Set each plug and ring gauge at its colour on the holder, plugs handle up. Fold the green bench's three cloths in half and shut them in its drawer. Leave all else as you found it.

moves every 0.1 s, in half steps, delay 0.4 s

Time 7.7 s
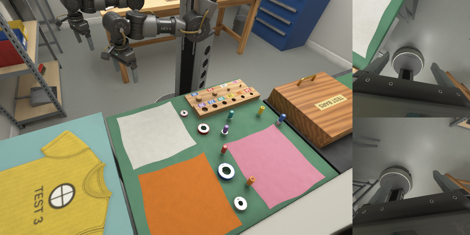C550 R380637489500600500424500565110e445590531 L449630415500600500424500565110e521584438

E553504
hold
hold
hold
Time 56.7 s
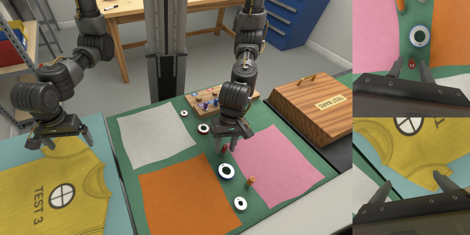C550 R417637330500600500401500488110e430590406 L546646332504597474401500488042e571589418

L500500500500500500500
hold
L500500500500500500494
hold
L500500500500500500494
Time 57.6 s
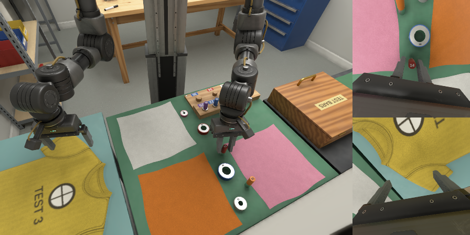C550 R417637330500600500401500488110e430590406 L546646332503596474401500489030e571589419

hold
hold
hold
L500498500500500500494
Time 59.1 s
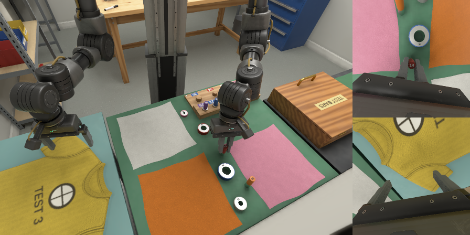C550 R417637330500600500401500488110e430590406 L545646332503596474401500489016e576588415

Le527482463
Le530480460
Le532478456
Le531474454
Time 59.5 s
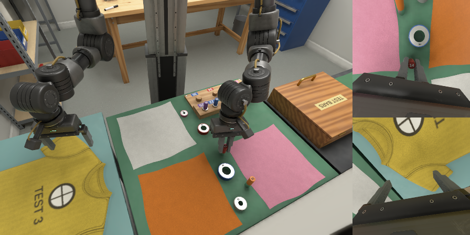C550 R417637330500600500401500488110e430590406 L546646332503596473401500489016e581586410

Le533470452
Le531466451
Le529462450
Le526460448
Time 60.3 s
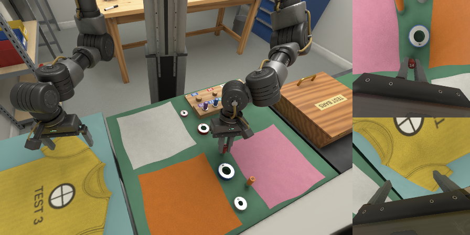C550 R417637330500600500401500488110e430590406 L546646332503596474401500489016e594575392

L501464506e507484483
L507452512e510482485
L518454524
L532472541
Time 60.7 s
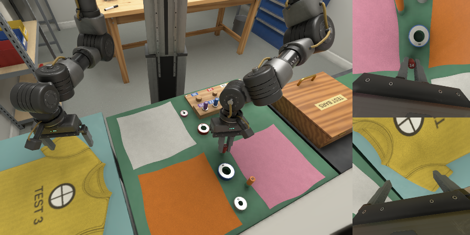C550 R417637330500600500401500488110e430590406 L545644332503596474401500489016e599565381

L544490556
L551498561
L551500561
L551500561e552498559
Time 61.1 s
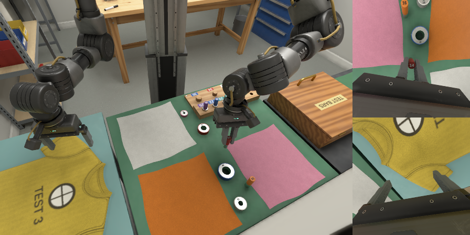C550 R417637330500600500401500488110e430590406 L548636336503596474401500489016e602563379

L549500560
L549500563
L549498560
L549500560
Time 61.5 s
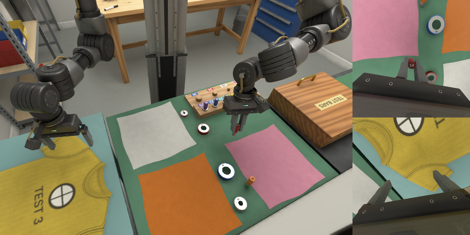C550 R417637330500600500401500488110e430590406 L559635350503596474401500489016e615562392

L551500561
L549500563
L549498560
L549498560
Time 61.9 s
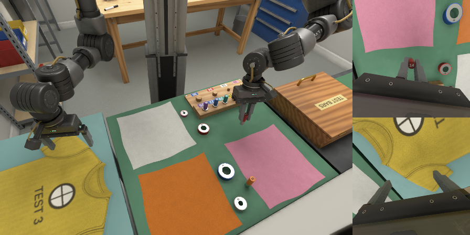C550 R417637330500600500401500488110e430590406 L570635363503597474401500489016e626559405

L548498561
L546500565
L540500566
L533500568
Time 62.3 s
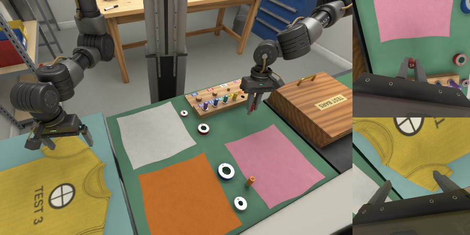C550 R417637330500600500401500488110e430590406 L579635374503597474401500489016e634553417

L529500571500498500500
L526502568
L518504563
L505508554
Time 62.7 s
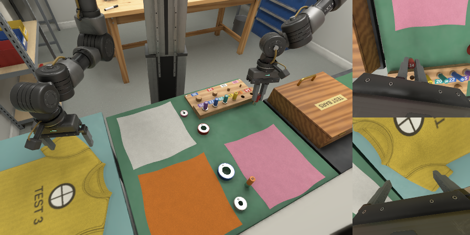C550 R417637330500600500401500488110e430590406 L589635390503597474401500489016e644541435

L496510541
L493510529
L493508517e497506505
hold
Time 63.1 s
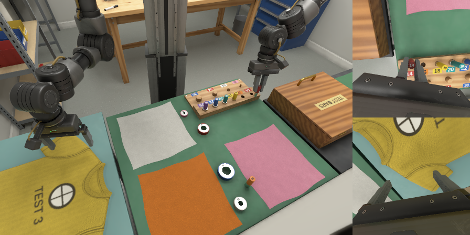C550 R417637330500600500401500488110e430590406 L592636404503597475401500488016e646535444

hold
hold
hold
L501500498
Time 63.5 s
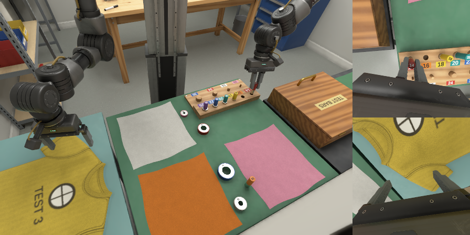C550 R417637330500600500401500488110e430590406 L591638408503597474401500488016e645536446

L501502498
L500504500
L498506499
L500508500
L500508500
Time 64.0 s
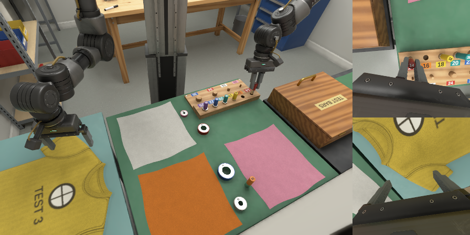C550 R417637330500600500401500488110e430590406 L591638407503597474401500488016e645537446

L499508502
L500510500
L500512500
L500510500
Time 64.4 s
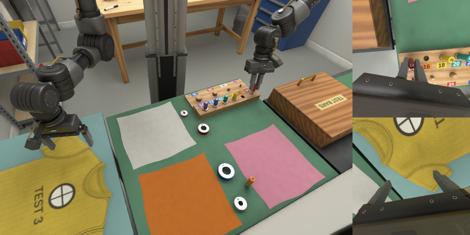C550 R417637330500600500401500488110e430590406 L591640407503597474401500488016e644538446

L500508500
hold
hold
hold
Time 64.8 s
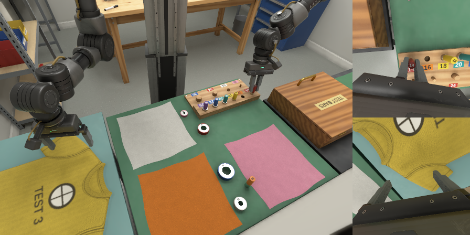C550 R417637330500600500401500488110e430590406 L591642407503597474401500488016e644539446

L500500500500500500518
hold
hold
hold
hold
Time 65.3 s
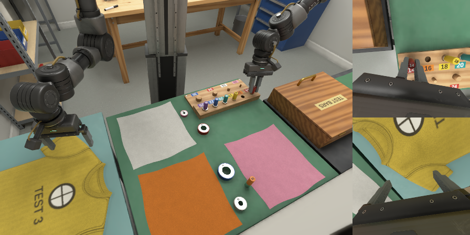C550 R417637330500600500401500488110e430590406 L591643407503597474401500488016e643540446

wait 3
L498484499
L499468497
L501454491
L499450480500500500503
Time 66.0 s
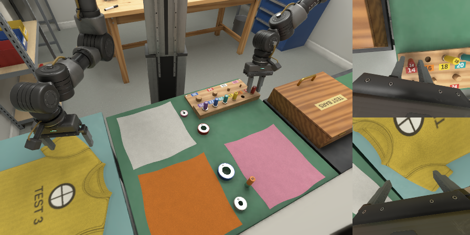C550 R417637330500600500401500488110e430590406 L591643407503597474401500488034e643540446

L496464456
L493482435
L495494422
L493498421500500500503
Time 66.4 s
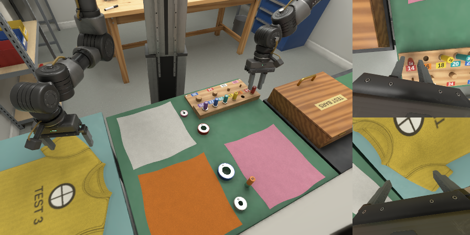C550 R417637330500600500401500488110e430590406 L591635406503597474401500488034e646534444

L491498421
L484498424
L478500425
L476502425
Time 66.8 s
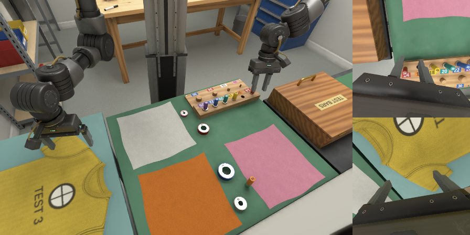C550 R417637330500600500401500488110e430590406 L590632392503596474401500488040e646537434

L473502426
L472502428e466528426
L472502428
L472502428
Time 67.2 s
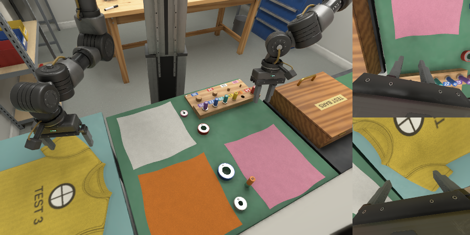C550 R417637330500600500401500488110e430590406 L587631378503596474401500488040e642543424

L470502427
L471502425
L473502426
L472502428500500500503
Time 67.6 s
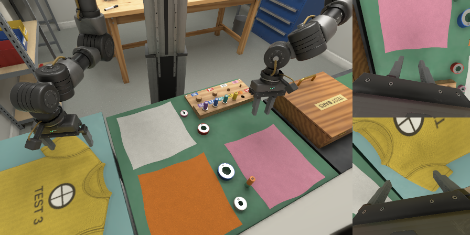C550 R417637330500600500401500488110e430590406 L582632362503596474401500488040e635549409

L471500425
L473500426
L472502428
L472502428
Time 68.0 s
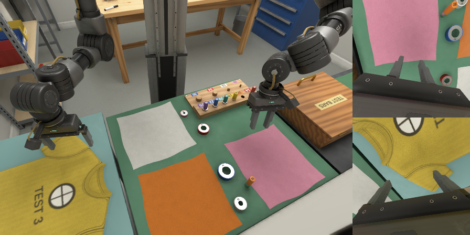C550 R417637330500600500401500488110e430590406 L575633344503597474401500488040e624554394

L471500425500500500500e455494445
L471500425e454490447
L473502426e452492450
L472504430e449492454
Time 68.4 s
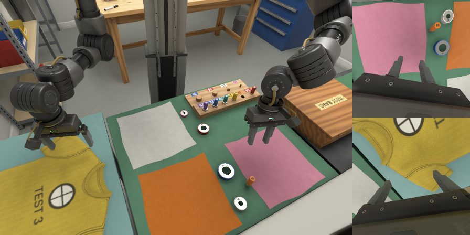C550 R417637330500600500401500488110e430590406 L570633331503597474401500488043e617555386

L478516439
L483532450
L493544471
L500546486
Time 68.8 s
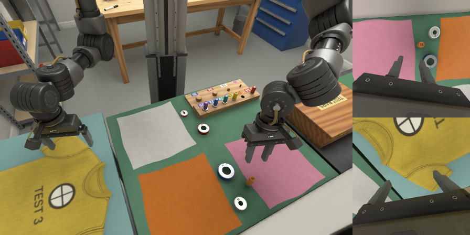C550 R417637330500600500401500488110e430590406 L565634315503597475401500488043e607554374

L505540496
L503526499
L500514500
hold
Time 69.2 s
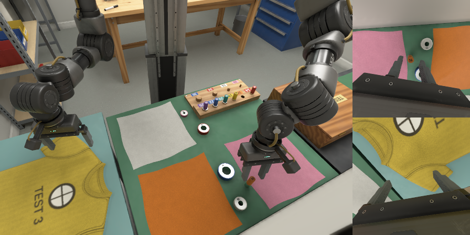C550 R417637330500600500401500488110e430590406 L561639304503597475401500488043e598554368

hold
hold
L502500501500500500494
hold
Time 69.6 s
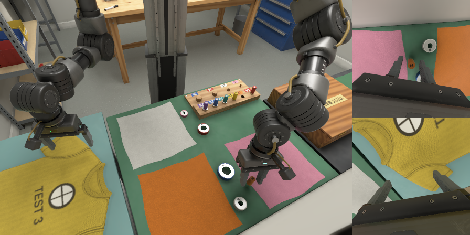C550 R417637330500600500401500488110e430590406 L562646303503597475401500488043e595556368

L500500500500500500494
hold
L498498499500500500494
L500498500
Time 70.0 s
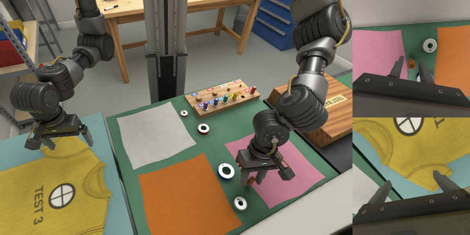C550 R417637330500600500401500488110e430590406 L562646303503597474401500488037e595556368

L500500500500500500494
hold
L500500500500500500494
hold
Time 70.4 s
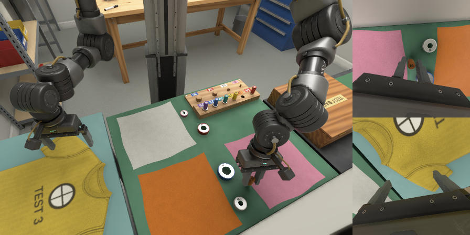C550 R417637330500600500401500488110e430590406 L561646303503597474401500488027e595556368

L500498500500500500494
hold
hold
hold
